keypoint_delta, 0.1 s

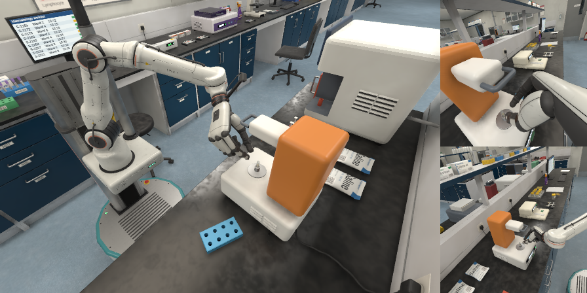R 83 504 507, 62 71 -32, -47 1 -88, 4, tips 21 48 176, 22 85 178, 9 62 105, -14 57 94, -30 55 85. Camera 703, -2 68 73, 100 2 0

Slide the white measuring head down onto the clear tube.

R467467517497500497501500505t500503500i501495500m500500499r500501500l501500500
